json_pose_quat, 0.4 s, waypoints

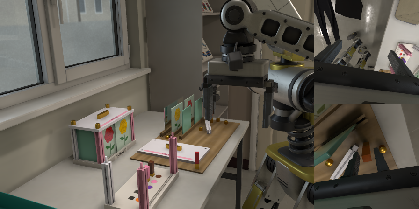R -23 -732 71, 0 0 -100, -86 -51 0, 34. L 380 300 413, 0 0 -100, 71 -71 0, 110. Base. Camera 686 859 626, -23 -93 -28, -97 25 -4
{"right": {"position": [-0.023, -0.732, 0.071], "rotation": [0.001, -0.870, 0.494, 0.002], "gripper": 0.034}, "left": {"position": [0.380, 0.300, 0.413], "rotation": [0.001, -0.923, -0.384, 0.001], "gripper": 0.110}, "base": [0.000, 0.000, 0.000]}

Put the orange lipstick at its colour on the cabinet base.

{"right": {"position": [-0.023, -0.733, 0.061], "rotation": [0.000, -0.869, 0.496, 0.001]}, "left": {"position": [0.380, 0.301, 0.413]}}
